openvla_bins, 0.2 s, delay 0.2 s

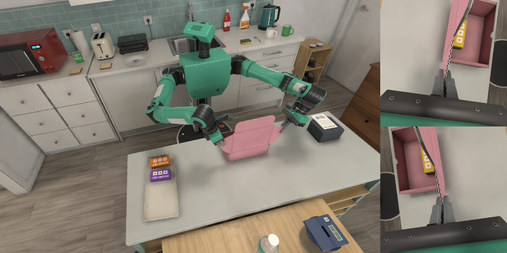R 148 76 889, 48 57 67, 22 67 -71, 2. L 439 19 922, -35 74 58, -22 -66 72, 2. Base. Camera 842, -8 -72 -69

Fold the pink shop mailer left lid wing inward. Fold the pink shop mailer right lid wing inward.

128 127 129 129 133 133 0 127 127 129 128 123 123 0 128 128 128
